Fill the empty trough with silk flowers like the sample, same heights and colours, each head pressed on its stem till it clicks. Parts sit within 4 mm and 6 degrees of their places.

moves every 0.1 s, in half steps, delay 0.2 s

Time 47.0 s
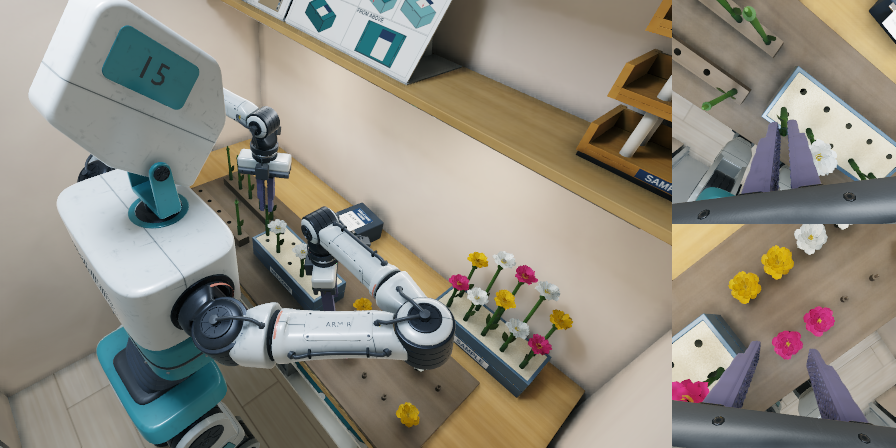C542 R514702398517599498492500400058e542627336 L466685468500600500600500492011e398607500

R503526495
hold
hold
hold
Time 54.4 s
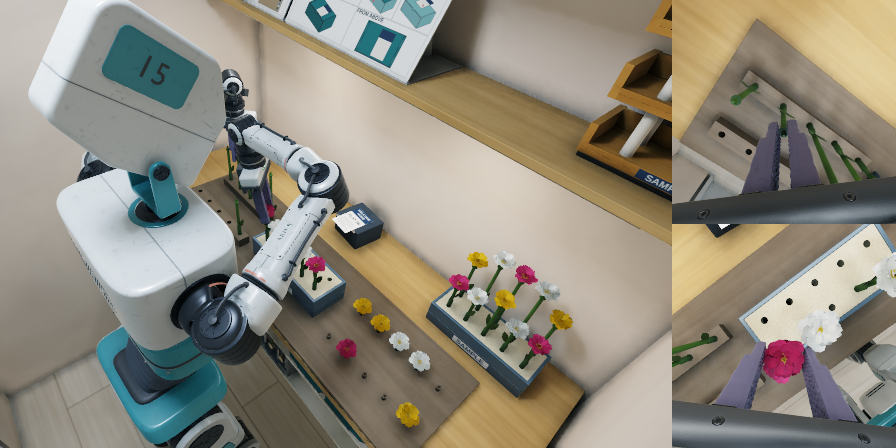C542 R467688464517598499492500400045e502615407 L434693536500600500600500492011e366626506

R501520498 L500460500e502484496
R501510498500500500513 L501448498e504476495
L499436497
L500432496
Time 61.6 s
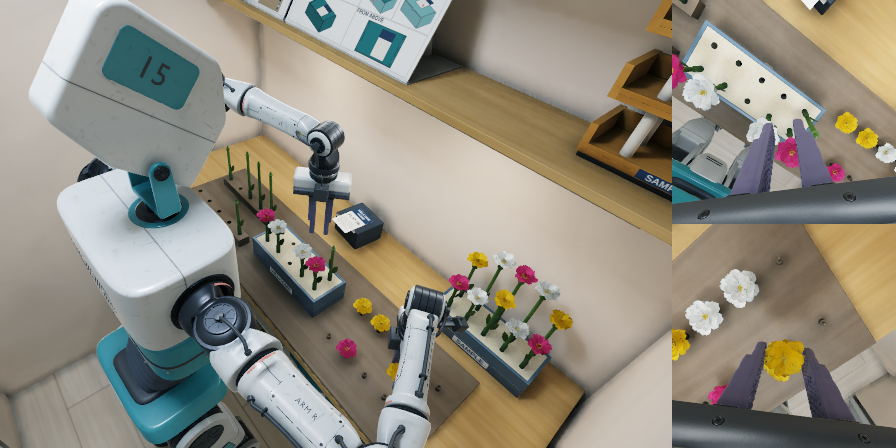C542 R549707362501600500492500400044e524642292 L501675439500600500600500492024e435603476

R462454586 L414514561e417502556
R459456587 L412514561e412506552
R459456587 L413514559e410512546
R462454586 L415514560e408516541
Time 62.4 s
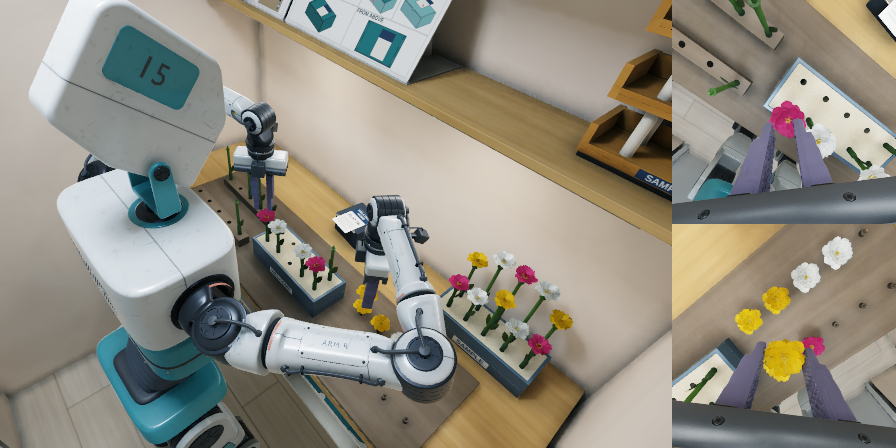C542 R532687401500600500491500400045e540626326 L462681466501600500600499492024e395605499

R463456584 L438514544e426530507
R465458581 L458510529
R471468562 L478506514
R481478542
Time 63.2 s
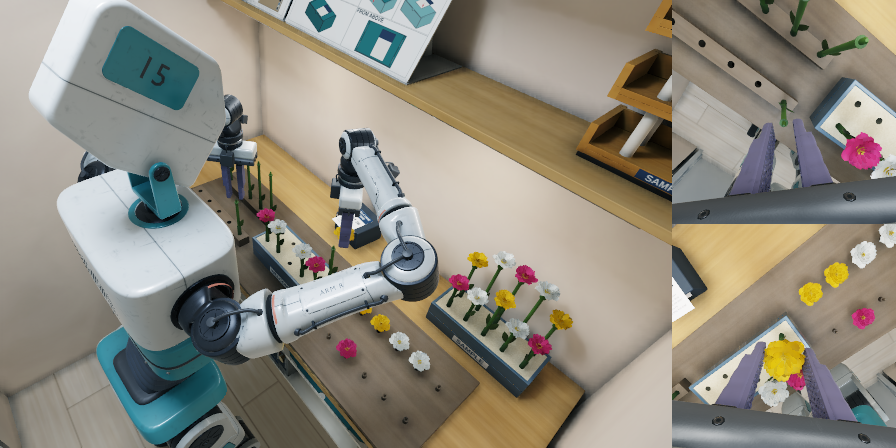C542 R519671430500600500491500400045e537614358 L443685480500600500600500492024e371614503

R496504500 L500502500
R477512502 L502518501
R461520504 L501532503
R470522504 L499536502
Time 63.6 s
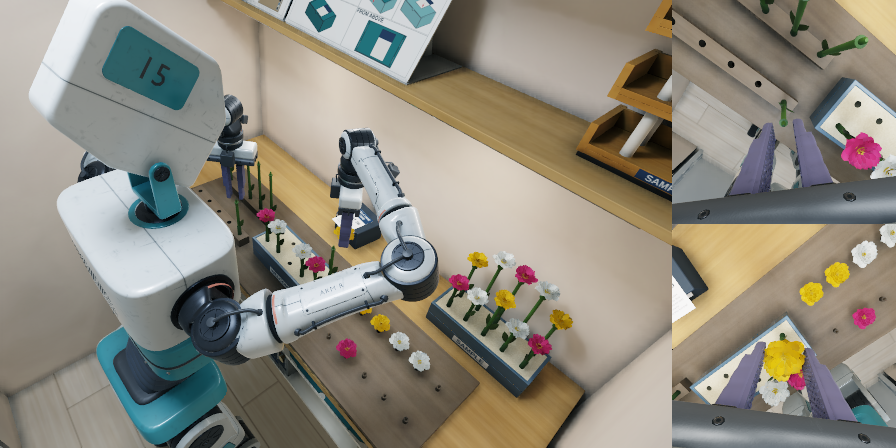C542 R518671430500600500491500400045e537614358 L443685480500600500600500492024e371614503

R488520501 L500532500500500500492
R498518499 L501520498
R503516499 L500508500
R503516499
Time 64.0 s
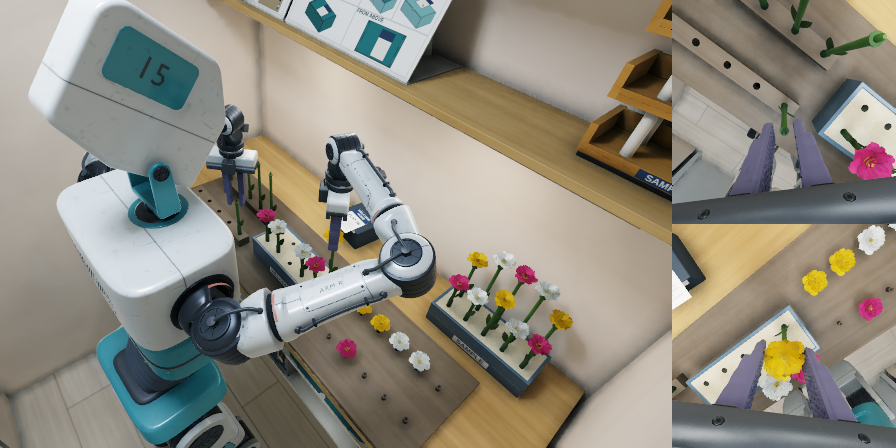C542 R512676431500600500492500400045e537615360 L443692480500600500600500492024e372617504

R501518498 L500500500500500500494
R500518500
R500516500 L500500500500500500496
R501518498e500500500
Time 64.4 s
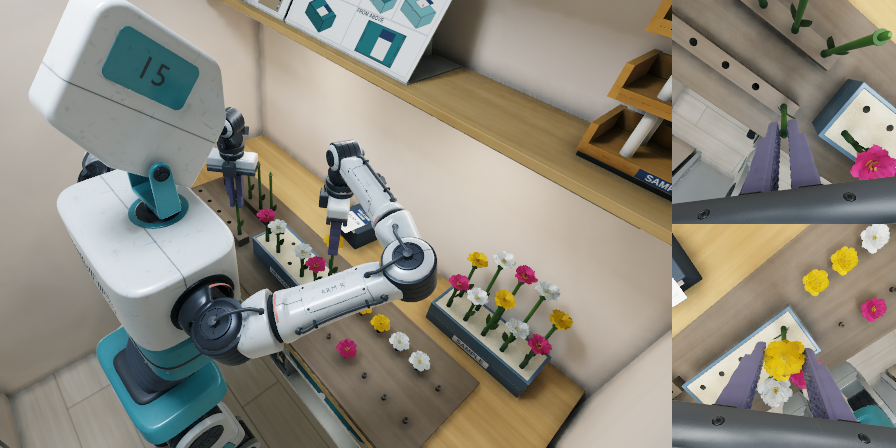C542 R513679430500600500491500400045e538617359 L443694480500600500600500491011e373617504

R501514498 L502500501500500500496
R501508498
R501498498
R501484498
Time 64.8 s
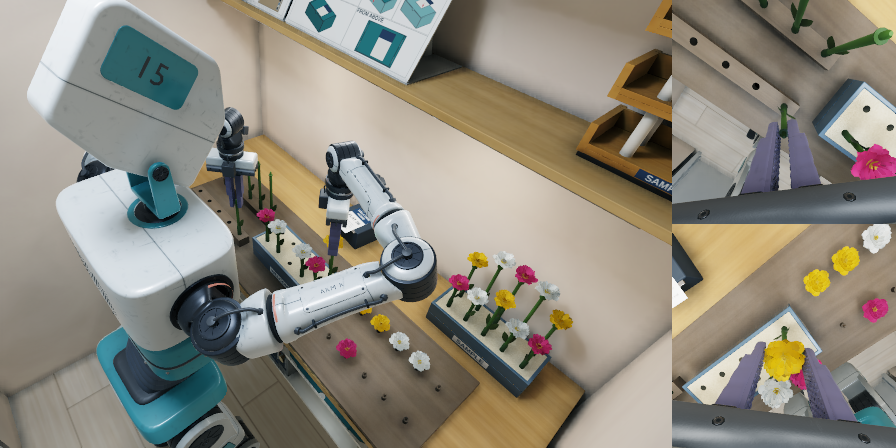C542 R513680430500600501491501400045e538617359 L443693480500600500600500492011e373617504

R498472499
R498478499
hold
hold
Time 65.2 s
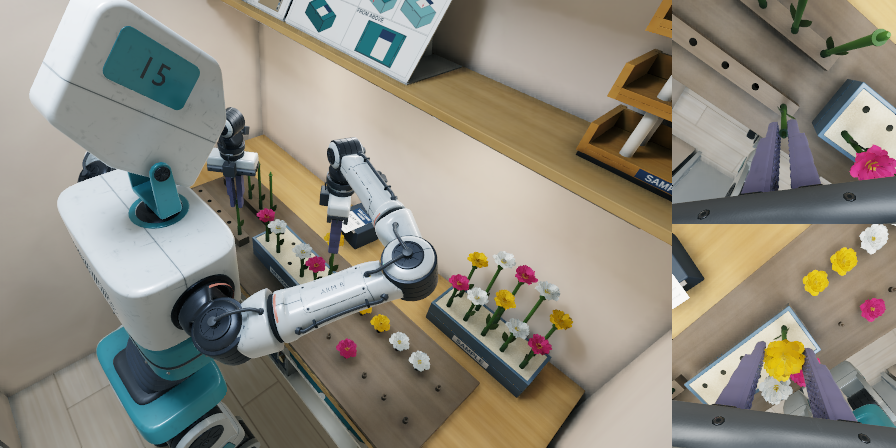C542 R513677430500600501491501400045e537615359 L443693480500600500600500491011e373617504

R500500500497500501500
hold
hold
hold
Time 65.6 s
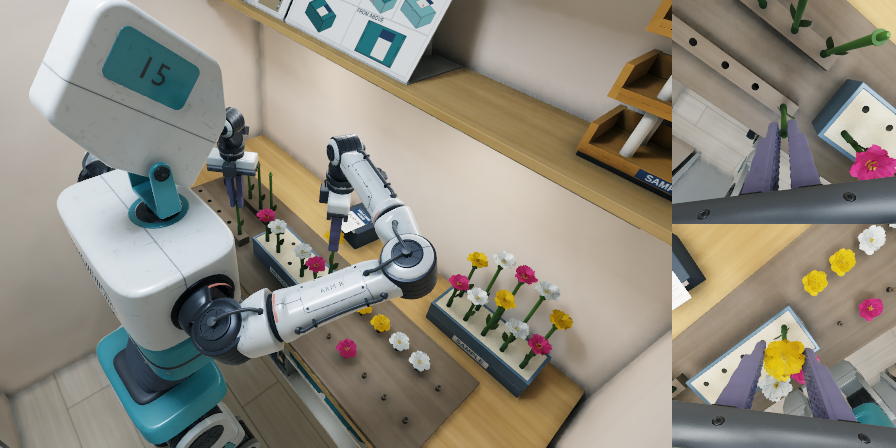C542 R513676430500600500491500400045e537615360 L443693480500600500600500492011e373617504

hold
R499500497
R500500496
hold
R499500497
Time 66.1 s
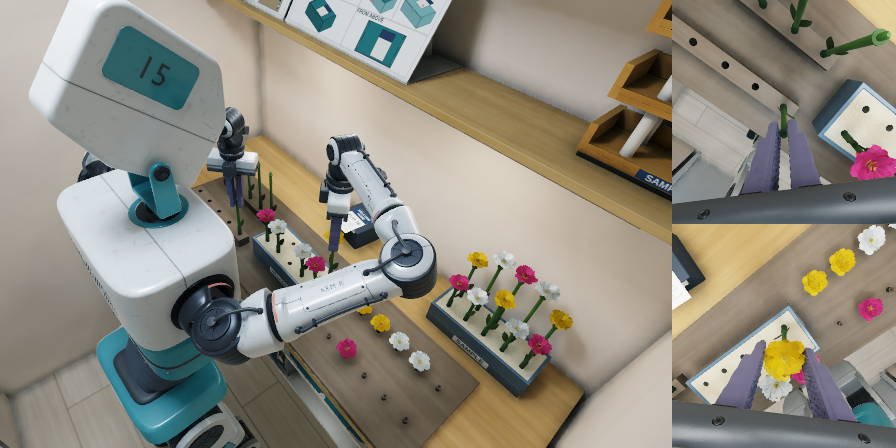C542 R513676430500600500491500400045e537615360 L443693480500600500600500492011e373617504

hold
hold
R499514497 L500488500
R499524497 L500472500
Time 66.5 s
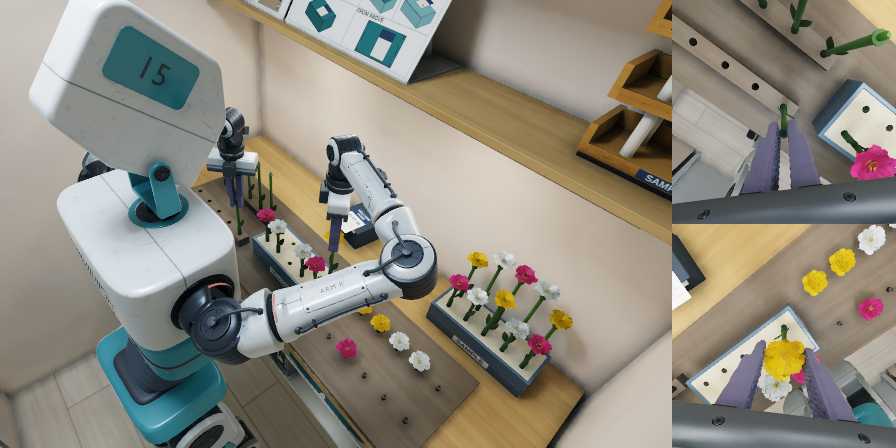C542 R513676430500600501491501400045e537615359 L443693480500600500600500492011e373617504

R501522498 L500452500
R501512498499500502513 L500436500e494474489
L504428500e499468488
R499500497498500499500 L513430500e511470490
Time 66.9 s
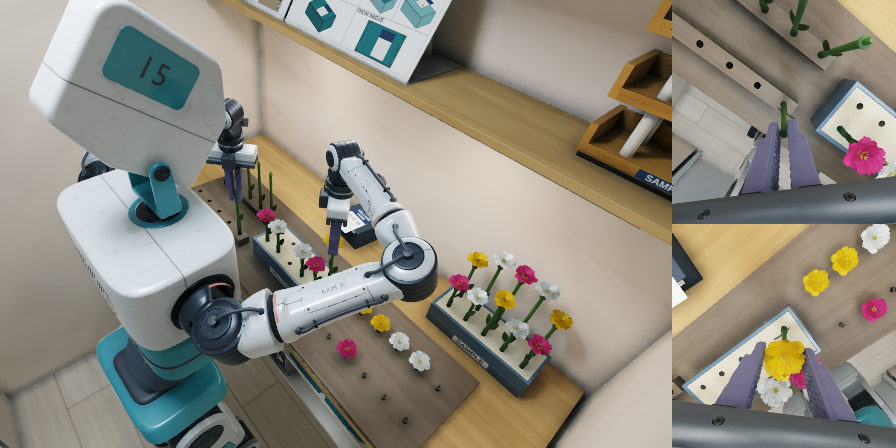C542 R513679430500600501491501400045e538617359 L443686480500600500600500492011e372616504

L530448501e530472492
R500496500 L549468503e547474493
R502480501 L568484505e562478494
R500460500 L578496503e571484494
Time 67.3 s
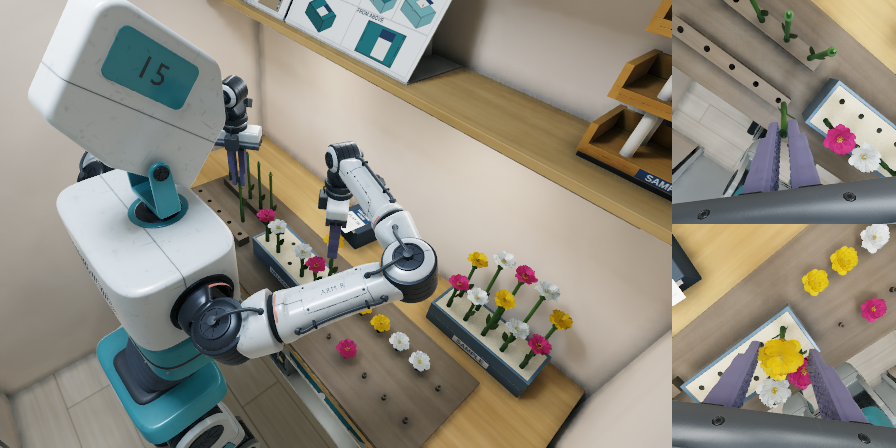C542 R512680430500600500491500400058e538617359 L448672480500600500600500492011e374609501

R500440500 L582500499e574488493
R504434497 L581500492e574490488
R518460484 L575500476e572490483
R537492469 L571500462e569490479
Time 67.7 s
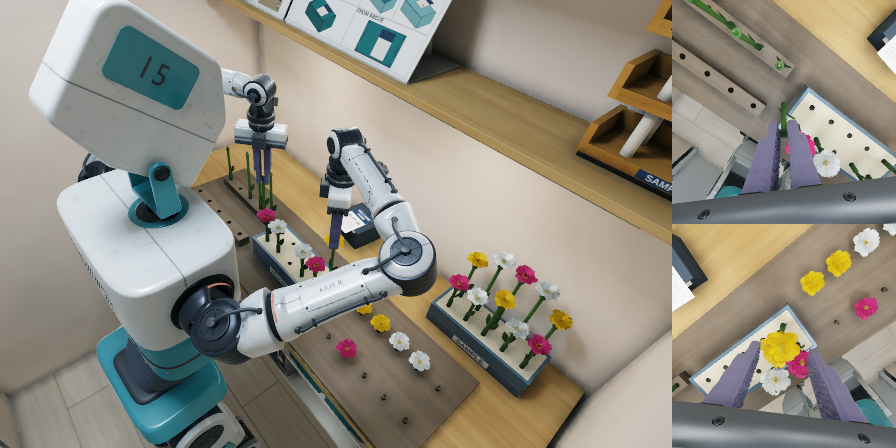C542 R513669430500600500491500400058e536613359 L465671480499600500600501492011e391605500

R556524456 L565500451e565490475
R566546449 L559500444e562490471
R560564451 L553500439e559492468
R553578457 L548500434e555492466
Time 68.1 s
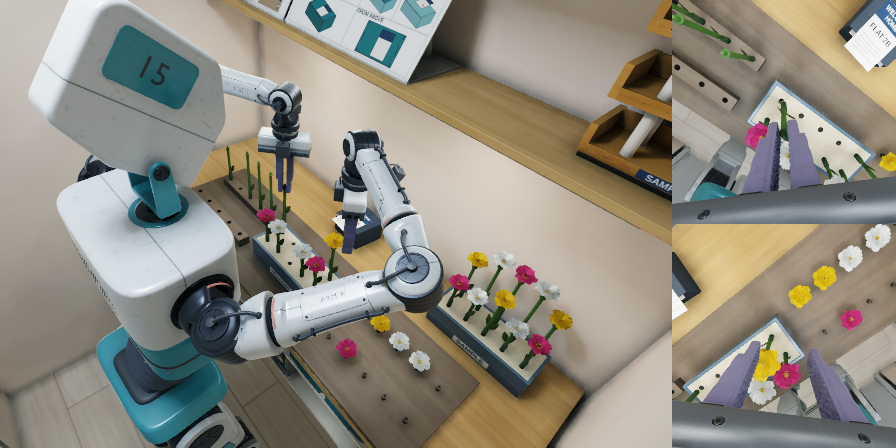C542 R522670422500600500491500400058e538614352 L480671471499600500600501491011e407603495

R547584460 L541500435e551494466
R546586464 L532502436e540494470
R545588466 L510506441e523494480
R543588465 L488512450e504492491
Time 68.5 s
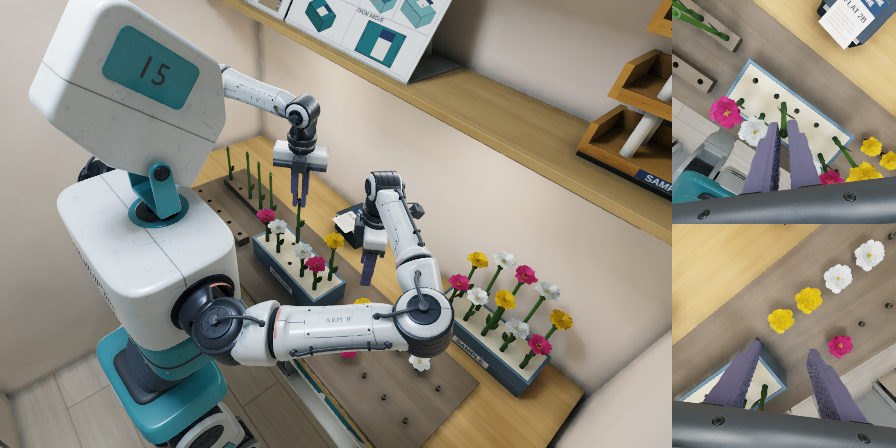C542 R534687413500600500491500400058e541623339 L490671457499600500600501492011e420601487

R543586465 L479514464
R539580468 L482512478
R532564475 L489506490
R524544482
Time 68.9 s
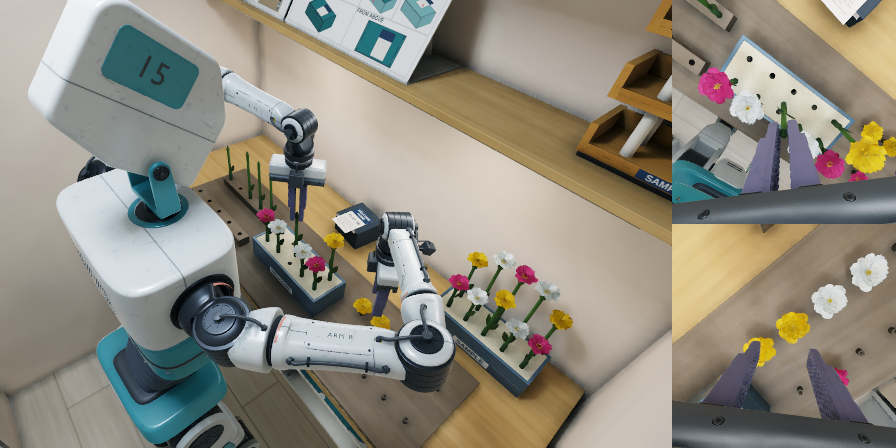C542 R543706405500600500492500400058e542632331 L488674447500600500600500492011e423599484

R511520492
R504506497
hold
hold
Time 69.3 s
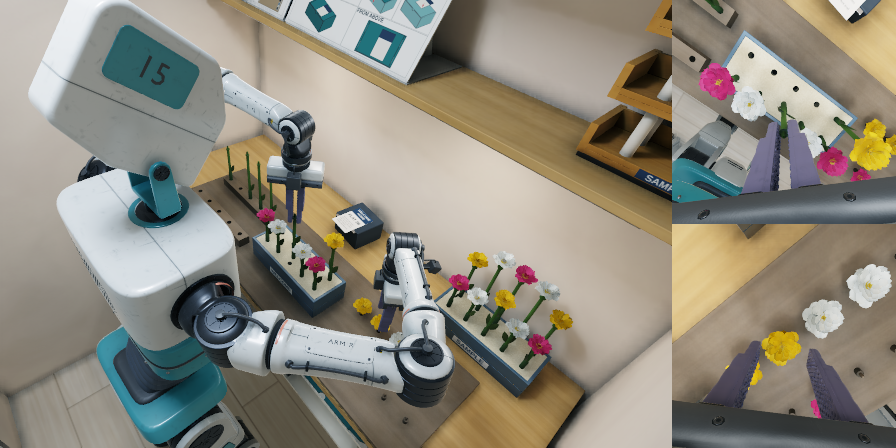C542 R547715402500600500492500400058e542637327 L487674446500600500600500492011e423599484

hold
hold
R499498502
hold
R499498502
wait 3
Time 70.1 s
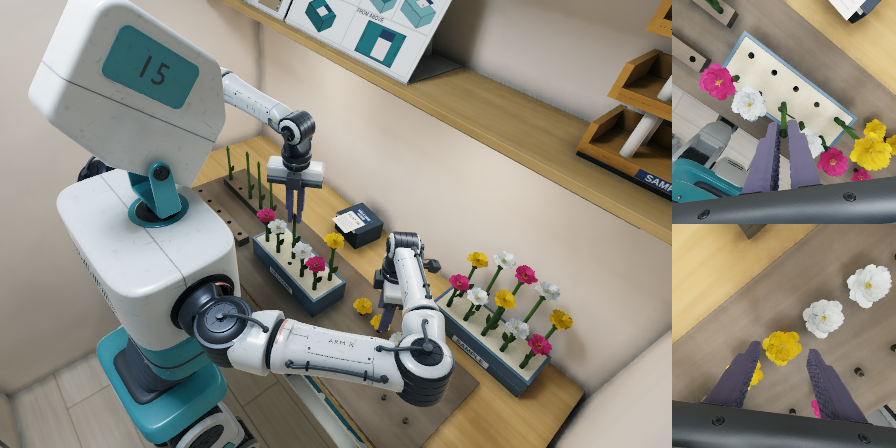C542 R547714402500600500491500400058e542637327 L487674446500600500600500492011e423599484

R501518503 L492502489
R500536504 L483504479
R499546502e502508510 L488506483
R500544500500500500492 L496508494
R502528501 L500512500
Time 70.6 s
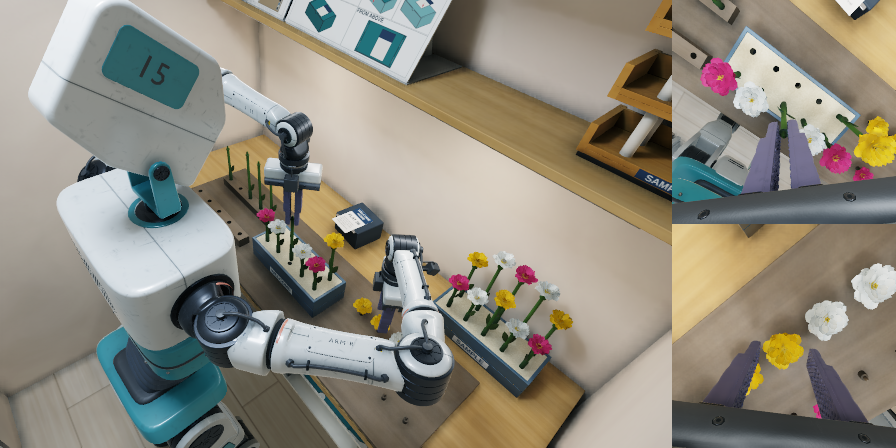C542 R547718402500600500491500400058e542638328 L485675444500600500600500492011e422599484

R500512500 L500520500
L500530500
R498502499500500500492 L499538497
L501534498
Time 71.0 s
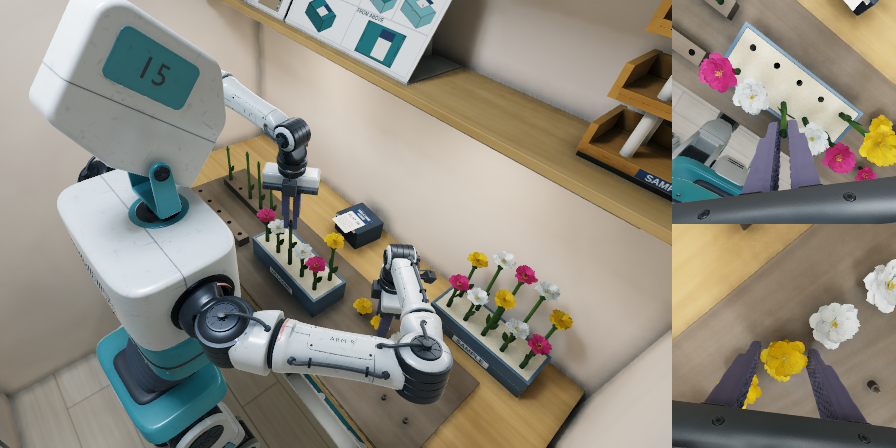C542 R548725403500600500491500400050e543640330 L485677443500600500600500492011e423600484

R500500500500500500492 L500526500500500500513e502502501
L500514500
hold
R500502500500500500492
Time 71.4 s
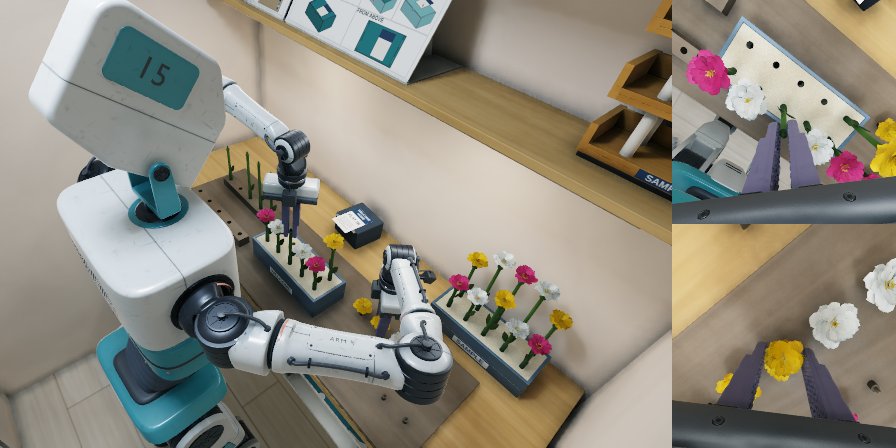C542 R547725402500600500491500400043e543640330 L485685443500600500600500492011e424602485

hold
hold
R500498500500500500492 L500494500
R500482500 L500476500
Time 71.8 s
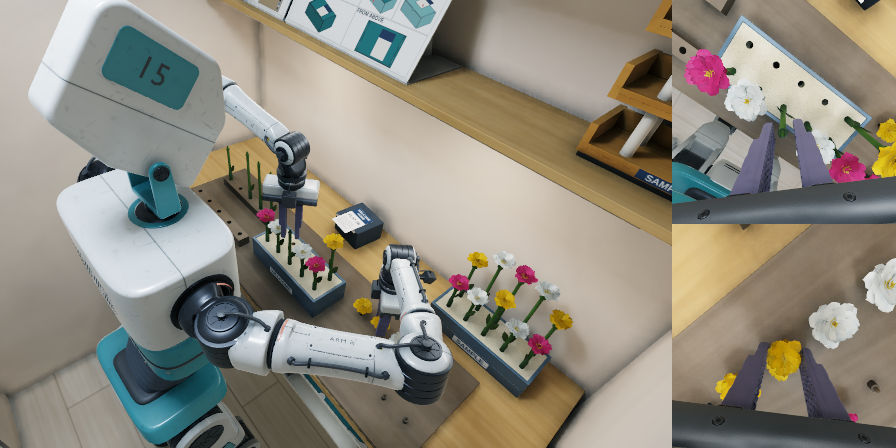C542 R547725402500600500491500400039e543640330 L485685443500600500600500492024e424602485

R499460502500500500492 L499456502
R492434507 L497440505
R483414512 L494434513
R472408518 L479458535
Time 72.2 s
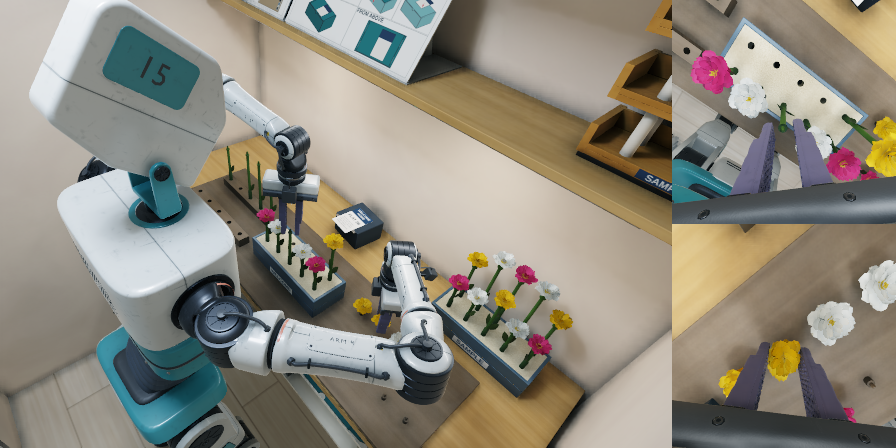C542 R547721403500600500491500400036e542638329 L484680443500600500600500492024e423600484

R462410524e499460522 L462484562
R460412530e497456530 L452498584e429508544
R459412532 L446502592500500500500e422512543
R458412529 L445502594e421520541
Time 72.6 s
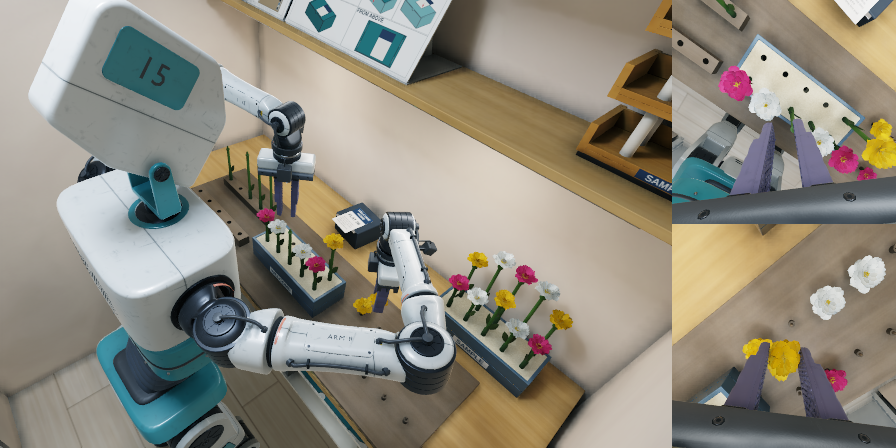C542 R542701406501600500491500400035e542631331 L480670451500600500600500492024e415599488

R459412527 L445502594e421524536
R458412529 L444502595e424526531
R456418532 L444502595e427526523
R450436536 L445502594e432526519
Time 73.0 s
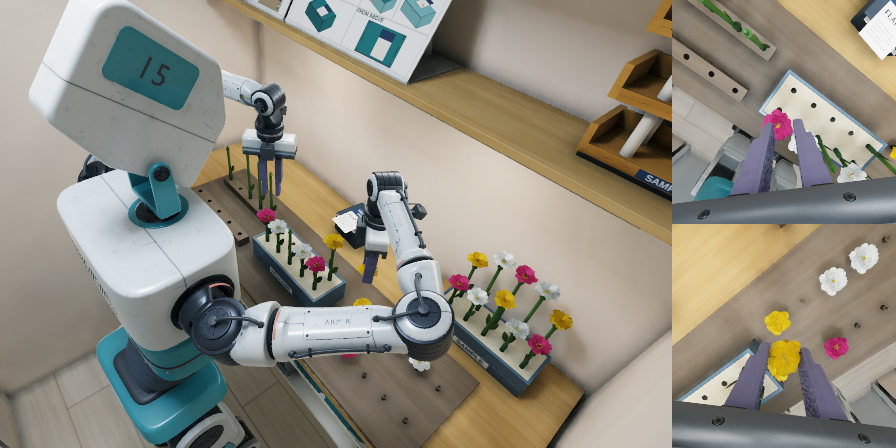C542 R532681413501600500491500400035e541622339 L468671472500600500600499492024e397603497

R444458540 L447502594e436528514
R431478547 L447502594e440526510
R421494556 L444502595
R417498560 L444502595
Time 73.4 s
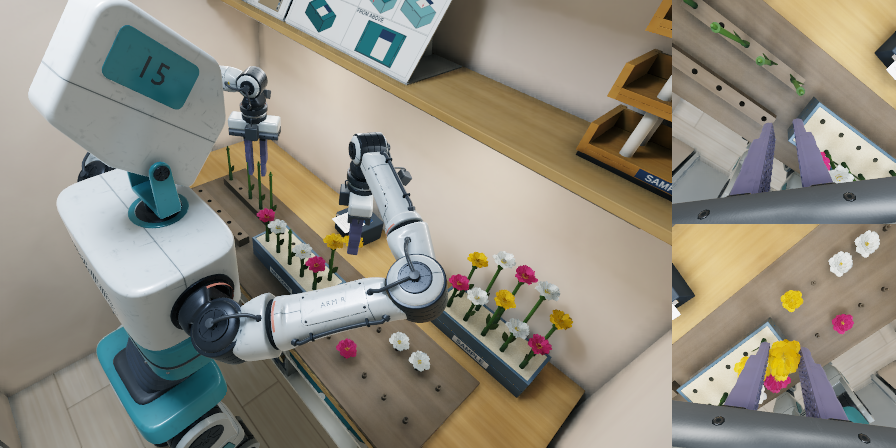C542 R521667421501600500491500400035e538613349 L456671493501600499600499491024e381609502

R416502558 L444502595
R422514554 L445504594
R429526548e474496561 L446508592e471516500
R446526539e478498547 L448518593e477514498
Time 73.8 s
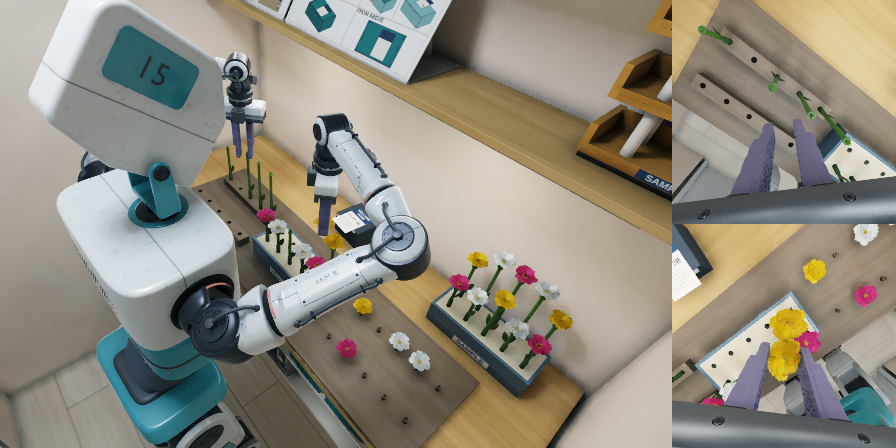C542 R503666433501600499491499400035e533609366 L444672514500600499600500491024e370616503

R464520525e486502531 L449528591
R481512513e493502514 L452542584
L457548577
L468542560
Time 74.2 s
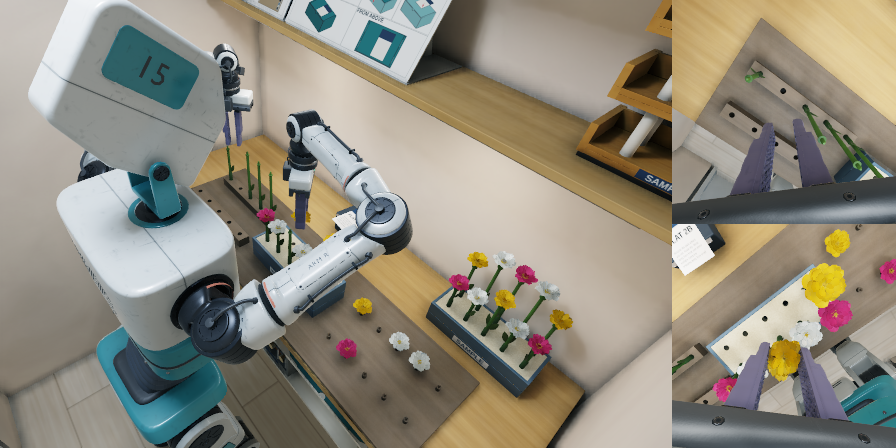C542 R491671442501600499491500400035e528608377 L432676534500600499600500491024e364620504

L477530540
L488514521
hold
hold
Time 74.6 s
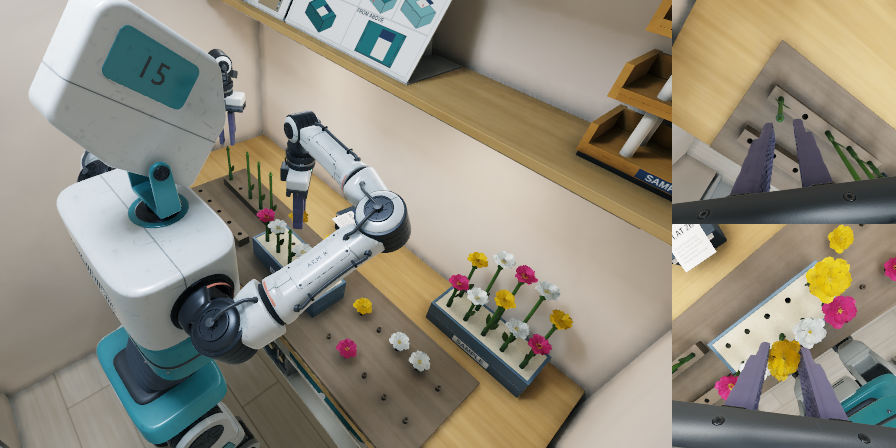C542 R490671443500600500491500400035e527608378 L424685548500600499600500491024e363624504

hold
hold
hold
R479510503 L502518501
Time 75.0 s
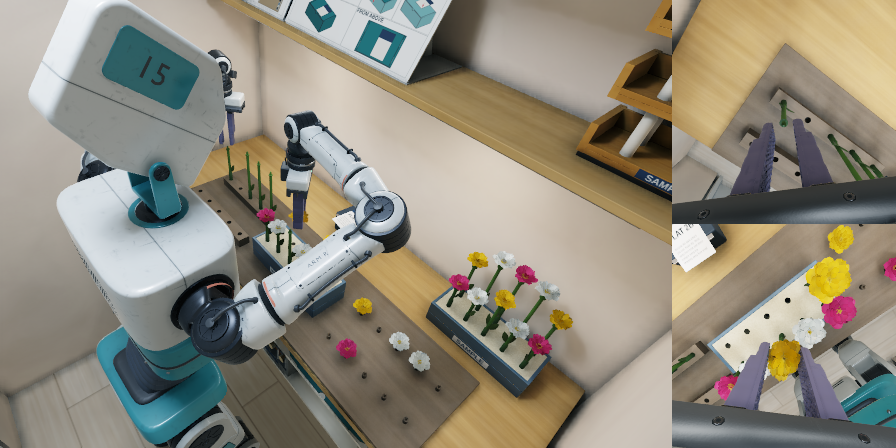C542 R490671442500600500491500400035e527608378 L424685549500600500600500491024e363624505

R460520506 L502536501
R469522505 L500540500
R488520501 L500532500500500500492
R500518500 L500518500
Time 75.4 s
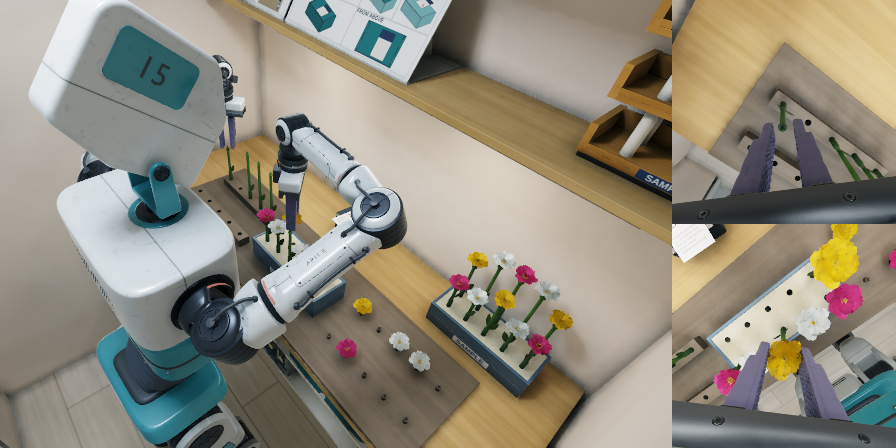C542 R485674443501600500492500400037e526609380 L424690549500600500600500491024e363626505

R503516499501500503492 L500506500
R501516498499500502492
R501518498500500500500 L500502500500500500494
R501518498501500498492 L500500500
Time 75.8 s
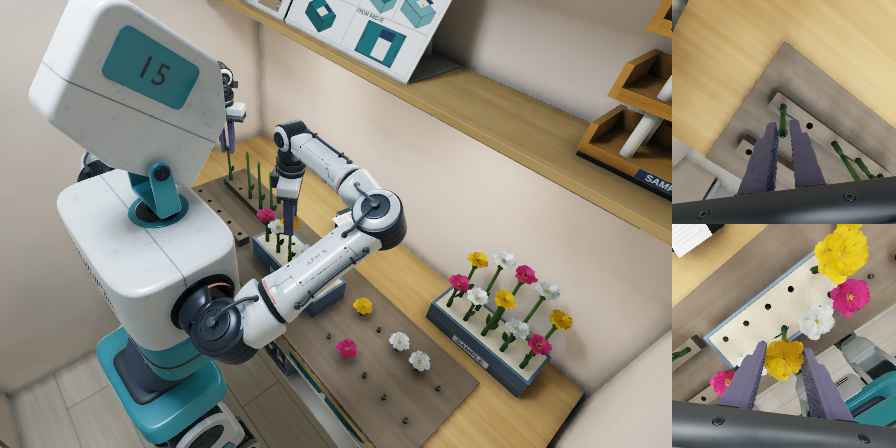C542 R484678443500600500491500400043e526610381 L424693549500600500600500491016e363627505

R501518498500500500500 L500500500500500500496
hold
L502502501500500500496
R503510499
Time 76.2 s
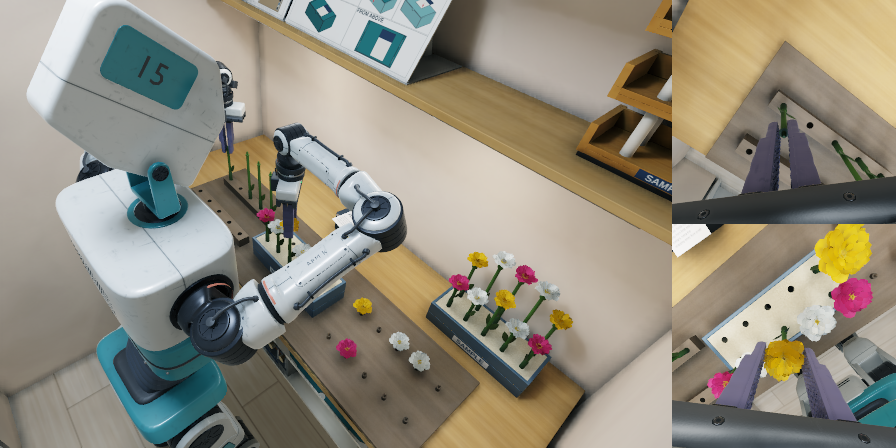C542 R484679443500600501491501400045e527611381 L424693549500600500600500491011e363627505

R501500498
R501486498
R500474500
R500478500
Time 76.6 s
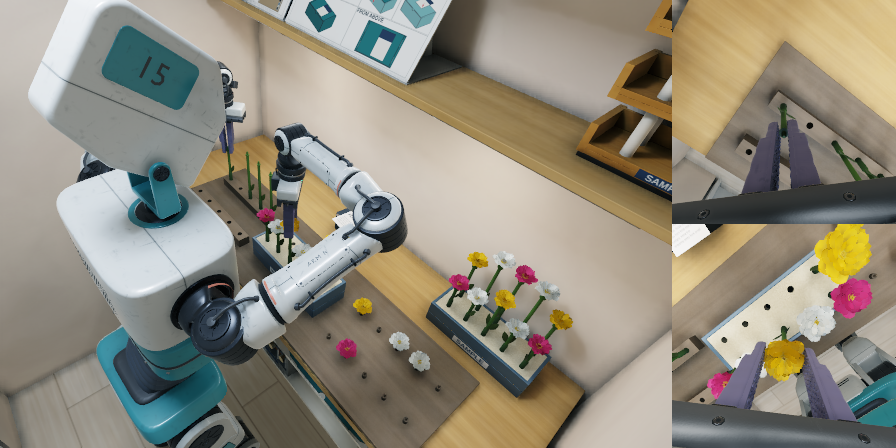C542 R485679443500600500492500400045e527611381 L424693549500600500600500491011e363627505

hold
hold
hold
hold
hold
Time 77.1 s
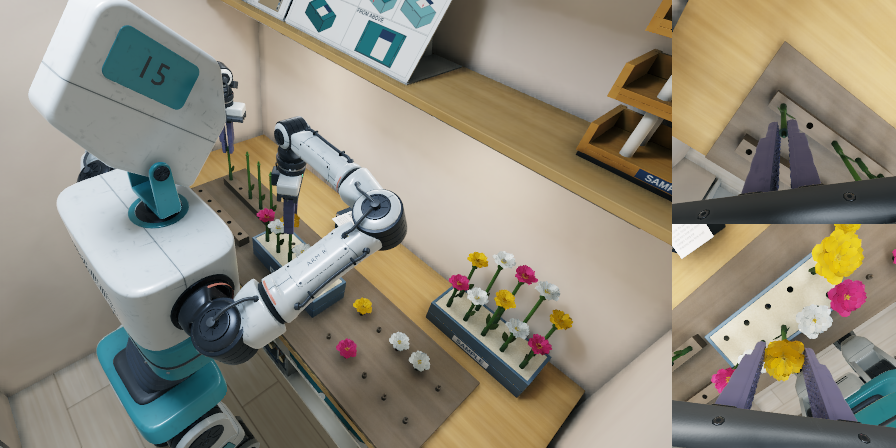C542 R485675443500600500492500400045e526610380 L424693549500600500600500491011e363627505

hold
R501502498
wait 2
R500500500498500499500
R500502500 L500498500
R500512500 L500482500
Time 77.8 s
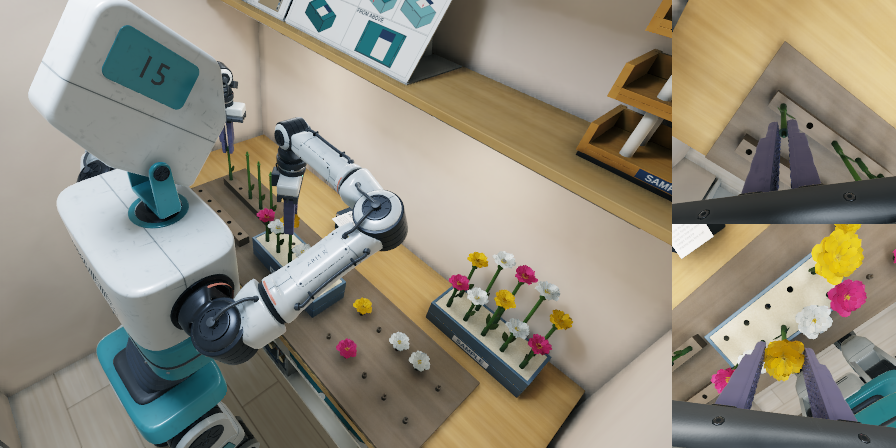C542 R485676443500600500492500400045e527610380 L424693549500600500600500491011e363627505

R500524500 L500458500
R501520498 L501430498
R501510498500500500513 L503412495e511466494
R501504498e498496499 L508420477
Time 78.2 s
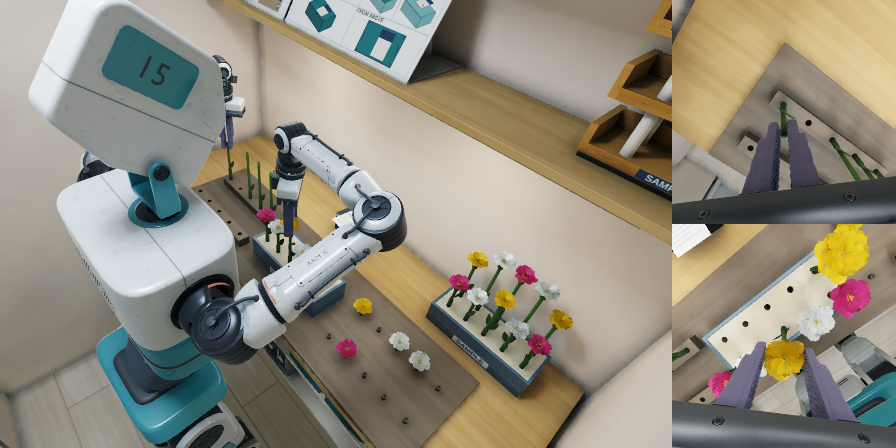C542 R485678443500600500492500400045e527611381 L424689549500600500600500491011e363626505

L517440455
L525468432
R500500500 L533490411
R500478500 L536500404
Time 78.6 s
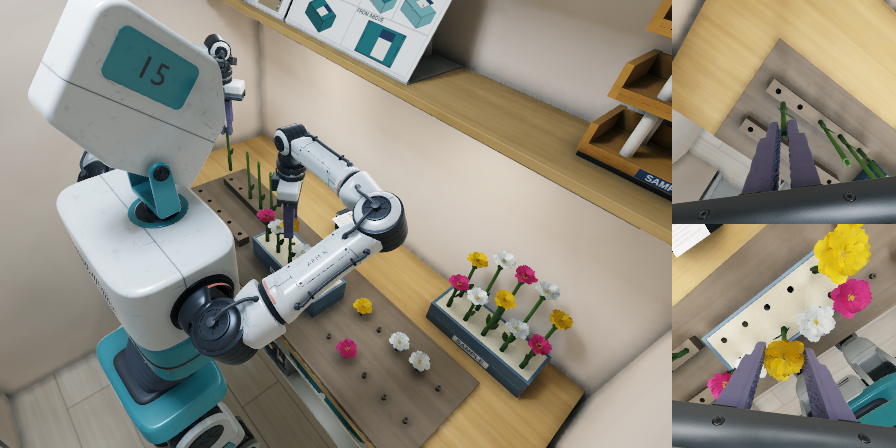C542 R485679443500600500492500400053e527611380 L426671542500600501600500491011e364620503

R500454500 L539500403
R503438499 L547500405e516482499
R509432495 L553500410e529476500
R532454484 L562500414e544474501
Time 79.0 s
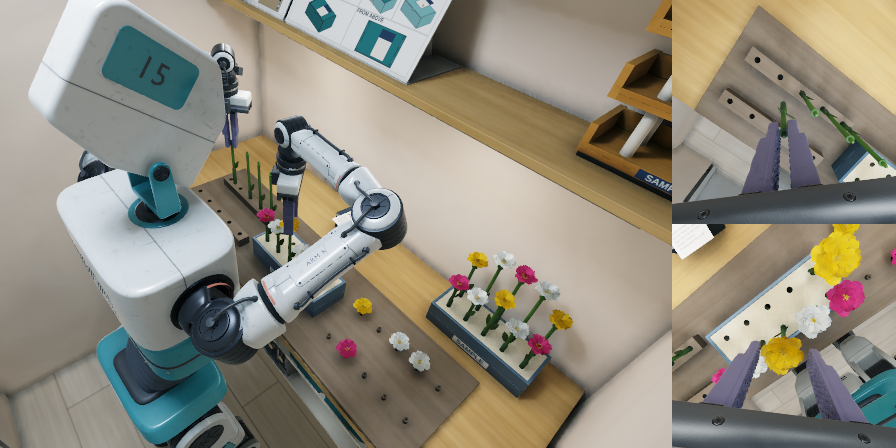C542 R485673443500600500492500400058e526609380 L435671521500600501600500491011e363619503

R558486470 L569502419e555474501
R582506457 L572500421e563472498
R594512451 L571500423e569470495
R595512447 L571500423e572472492
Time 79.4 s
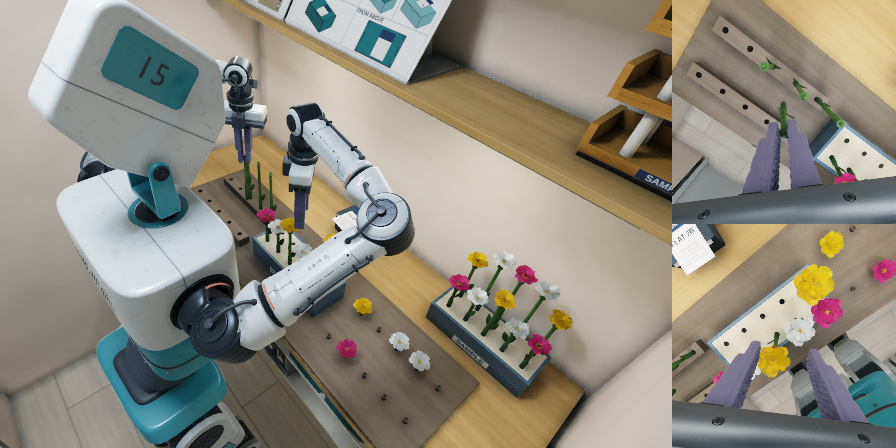C542 R494665438500600500492500400058e528607374 L448671502500600501600501492011e372613503

R595512447 L572500426e574476488
R594514451 L572504432e576480485
R585514456 L567508441e572486483
R562526467 L555514457e558494485
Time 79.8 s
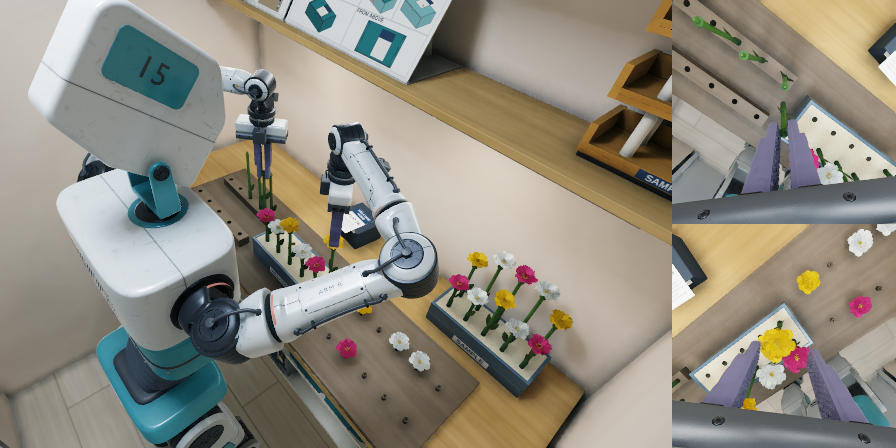C542 R515668426499600500492500400058e536612357 L464671485499600500600501491011e389606501

R539544478 L540516472
R526570486 L519510487
R525592489
R524604487e511540481
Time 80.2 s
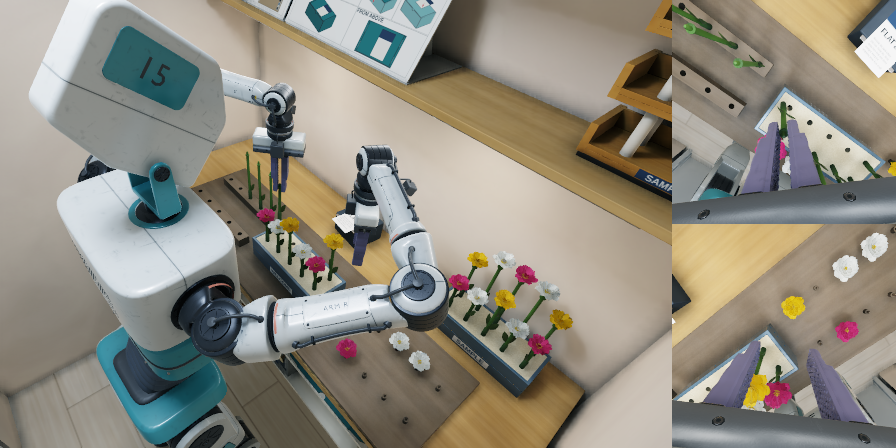C542 R527676420500600500492500400058e540618347 L475674476499600500600501491011e403605497

R524606487e508536482
R524604487
R524598487
R520578490
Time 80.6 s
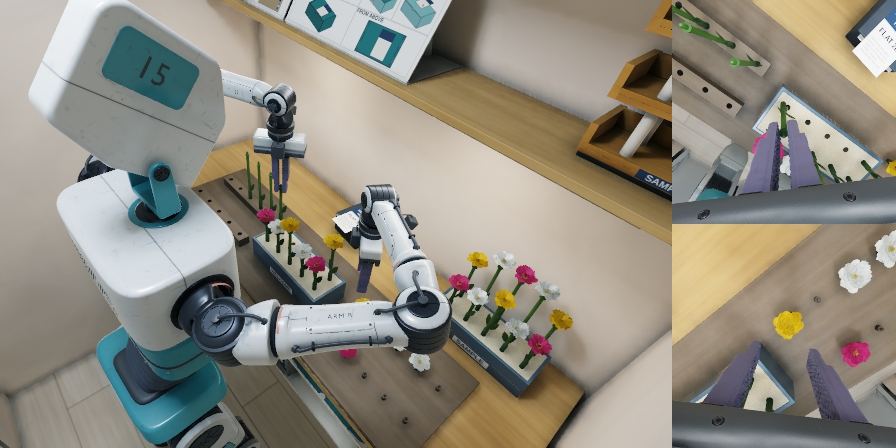C542 R533699417500600500492500400058e542627343 L475674476500600500600500491011e403605497

R512554493
R505526498
R502508501
R500500500
